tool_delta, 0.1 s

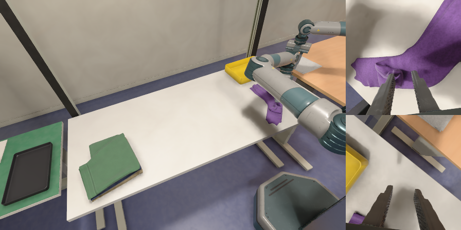R 739 758 1149, 0 100 0, 79 0 -62, 44. L 582 838 910, -14 93 -33, 36 36 86, 34. Base. Camera 886, -7 71 70, 100 9 0

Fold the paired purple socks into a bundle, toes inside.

R500500500 L500490481489500500500 B500500500
